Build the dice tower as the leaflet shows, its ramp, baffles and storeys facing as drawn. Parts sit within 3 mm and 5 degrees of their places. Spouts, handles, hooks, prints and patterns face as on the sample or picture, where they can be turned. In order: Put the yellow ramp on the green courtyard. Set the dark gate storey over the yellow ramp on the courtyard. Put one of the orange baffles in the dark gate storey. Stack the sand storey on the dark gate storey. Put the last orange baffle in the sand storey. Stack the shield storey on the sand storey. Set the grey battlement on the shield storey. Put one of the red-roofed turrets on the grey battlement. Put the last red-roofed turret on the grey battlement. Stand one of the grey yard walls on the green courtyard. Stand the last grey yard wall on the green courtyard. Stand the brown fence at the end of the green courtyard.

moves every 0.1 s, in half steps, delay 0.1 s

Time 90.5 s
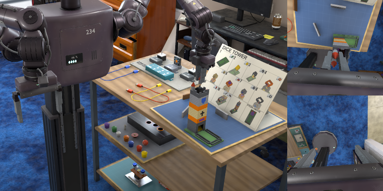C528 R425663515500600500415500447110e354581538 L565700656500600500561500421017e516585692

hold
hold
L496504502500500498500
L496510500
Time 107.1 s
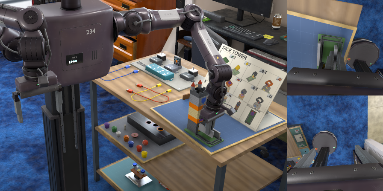C528 R425663515500600500415500447110e354581538 L576749628496600505426500433007e551636677

hold
L498496502500500500500
hold
hold
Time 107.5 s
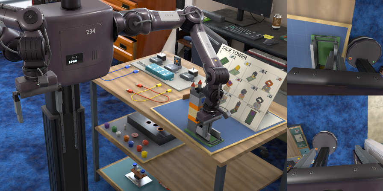C528 R425663515500600500415500447110e354581538 L572751626496600505421500439007e551637677

L498504502
L498510502
L498510502
L498508502
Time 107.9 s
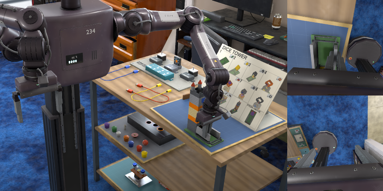C528 R425663515500600500415500447110e354581538 L572753626496600505421500439007e551637677

L500504498
L502502494500502498500
L502502496
L498502500498500498500
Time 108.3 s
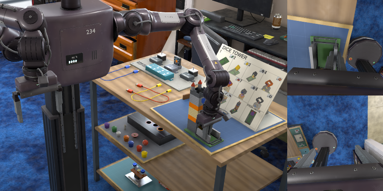C528 R425663515500600500415500447110e354581538 L573754626496600505421500439007e552639676

L498502500494500496500
L498502500494500496500
L498502502494500496500
L498504502496500496500
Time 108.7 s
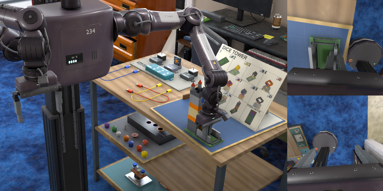C528 R425663515500600500415500447110e354581538 L573755626498600502420500440007e551638677

L498502502498500498500
hold
hold
hold
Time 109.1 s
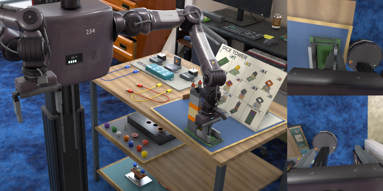C528 R425663515500600500415500447110e354581538 L573755626500600500420500440007e551636677

L498502502500500500521
hold
hold
hold
hold
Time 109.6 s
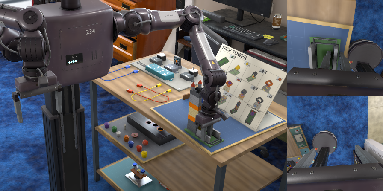C528 R425663515500600500415500447110e354581538 L573756626500600500420500440028e551636677

hold
L496494502
L496476500
L500458502500498500500
